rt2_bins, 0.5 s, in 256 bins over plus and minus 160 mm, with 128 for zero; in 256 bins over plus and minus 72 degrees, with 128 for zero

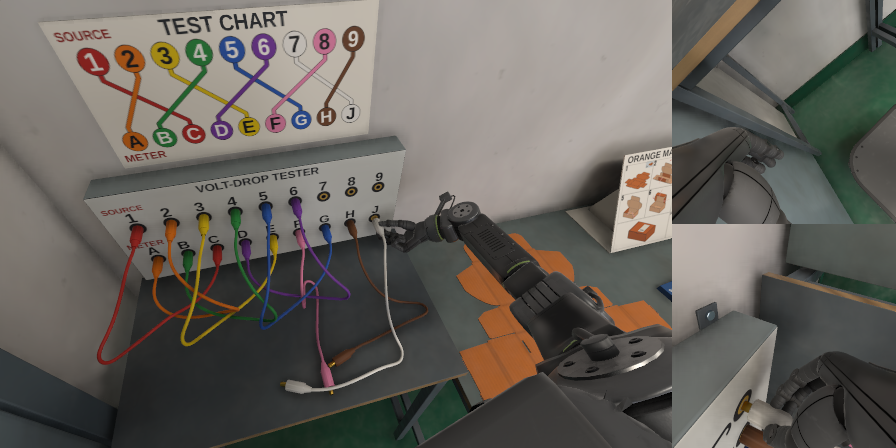R 562 -377 975, 64 76 9, 4 8 -100, 13, tips 13 27 104, 19 51 104, 5 53 104, -9 36 47, -18 35 43. L 123 222 793, -34 7 -94, -94 4 34, 81, tips 13 10 103, 18 -89 104, 3 -90 105, -11 -90 102, -24 -88 86. Base. Head -26 47. Camera 122 -36 1573, 61 -30 -73, -43 -90 0

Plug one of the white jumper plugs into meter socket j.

0 137 126 128 128 128 128 255 130 137 121 127 122 126 128 122 125 128 128 128 128 128 128 128 128 128 128 128 128 0 128 128 128 128 128 128 128 128 128 128 128 128 128 128 128 128 128 128 128 128
